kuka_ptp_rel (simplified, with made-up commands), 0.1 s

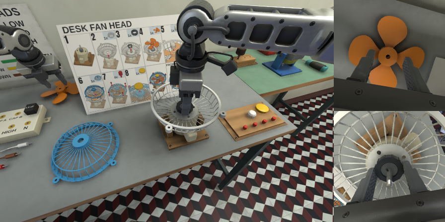R joints 97 21 -92 98 -84 90 -14, 421 -36 122, 0 1 -100, -100 0 0, 47. L joints 101 51 -122 57 101 -58 26, 589 477 55, 29 11 -95, 37 -93 1, 50. Torso joints 361. Base. Head 2 47. Camera 120 3 414, 68 3 -73, 4 -100 0

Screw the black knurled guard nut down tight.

R: PTP_REL {A1 0.16, A2 0.07, A3 -0.25, A4 -0.12, A5 0.30, A6 -0.15, A7 11.73}
R: GRIP(37.0)
